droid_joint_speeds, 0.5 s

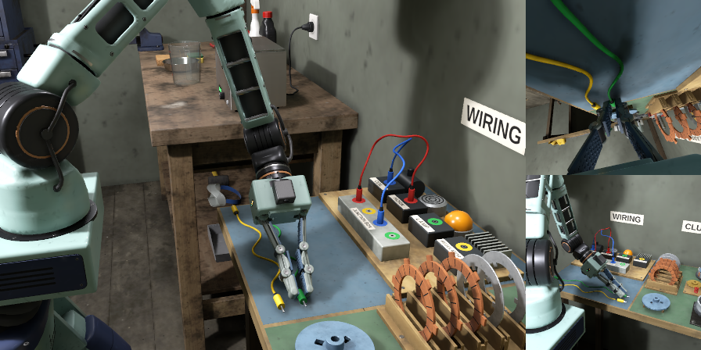R joints -31 46 -13 121 -54 51 -21, 404 -89 24, 0 -79 -61, 100 0 0, 10. Torso joints 340. Base. Camera 190 -764 516, 21 90 -39, 97 -23 -1

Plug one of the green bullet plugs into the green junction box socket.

[0.45, -0.44, 0.16, -0.18, 0.50, 0.07, -0.66, 1.00, 0.000, 0.000, 0.000, 0.000]
